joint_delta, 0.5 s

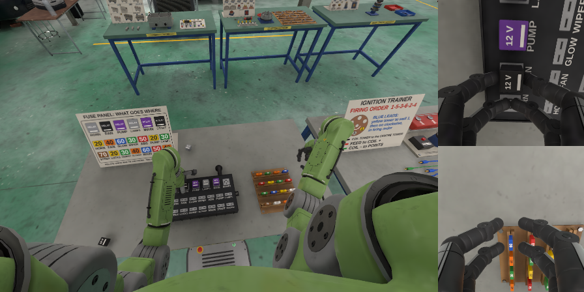R joints 39 -6 53 64 123 144 -96, 415 -463 119, 0 0 -100, -100 0 0, 18, tips 19 -17 146, 18 17 147, -18 17 146, -18 -17 147. L joints -11 -11 18 107 118 151 129, 392 137 64, -1 0 -100, -100 -2 1, 26, tips 18 21 146, 18 -21 145, -18 -7 142, -18 7 142. Torso joints 817. Base. Head -7 56. Camera 104 -10 802, 55 -7 -83, -12 -99 0

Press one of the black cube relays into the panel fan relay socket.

R500502498499501498501499t500499500i500500500m500500500r500500500 L462565605351341590372515t501507501i500494501m500481505r500519505 B500500500
